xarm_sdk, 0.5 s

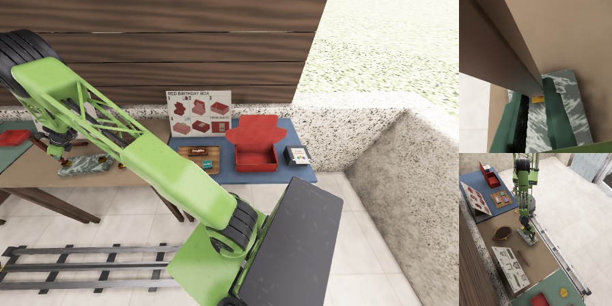R 1061 224 98, 46 45 -76, 69 -72 -1, 18. Base. Camera -17 131 758, 36 -54 -76, -83 -56 0
arm.set_servo_cartesian([1060.9, 223.6, 97.8, -179.6, -40.3, 43.7])
arm.set_gripper_position(151)
base.move(0.0, 0.0, 0.0)

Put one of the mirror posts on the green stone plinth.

arm.set_servo_cartesian([1061.1, 223.7, 84.9, -179.6, -40.3, 43.6])
arm.set_gripper_position(0)
base.move(0.1, 0.1, 0.0)
